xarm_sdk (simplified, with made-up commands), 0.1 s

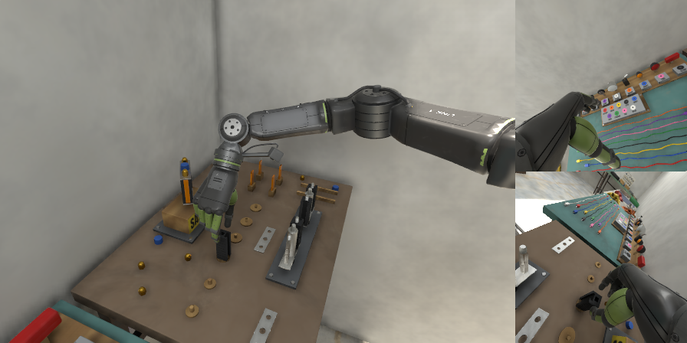R 535 -346 89, 0 0 -100, 23 97 0, 21, tips 15 21 124, 15 72 126, 6 43 74, -10 40 66, -22 39 59. L 512 320 382, 0 0 -100, -100 0 0, 96, tips 15 12 123, 21 -106 124, 4 -106 125, -13 -107 122, -28 -104 102. Base. Camera 401 137 547, 11 -85 -52, -99 -14 3
right.set_servo_cartesian([535.3, -345.7, 88.9, 180.0, 0.1, 166.8])
right.set_gripper_position(189)
right.move_thumb(15.0, 21.3, 124.4)
right.move_index(15.3, 72.3, 125.5)
right.move_middle(6.4, 43.1, 73.6)
right.move_ring(-10.0, 40.1, 66.2)
right.move_little(-21.7, 39.5, 59.2)
left.set_servo_cartesian([511.7, 320.2, 382.0, 179.9, -0.1, -90.0])
left.set_gripper_position(850)
left.move_thumb(15.0, 12.0, 123.1)
left.move_index(21.1, -105.6, 124.2)
left.move_middle(4.0, -106.2, 125.3)
left.move_ring(-12.5, -106.9, 121.5)
left.move_little(-28.1, -104.4, 102.2)
base.move(0.0, 0.0, 0.0)

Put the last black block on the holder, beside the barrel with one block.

right.set_servo_cartesian([535.0, -346.2, 72.7, 180.1, 0.3, 166.6])
right.set_gripper_position(191)
right.move_thumb(15.5, 21.5, 124.4)
right.move_index(15.6, 72.4, 125.9)
right.move_middle(6.4, 43.8, 73.1)
right.move_ring(-10.0, 40.0, 66.2)
right.move_little(-21.7, 39.6, 59.2)
left.set_servo_cartesian([511.6, 320.0, 382.1, 179.9, 0.0, -90.0])
base.move(0.0, 0.1, 0.0)
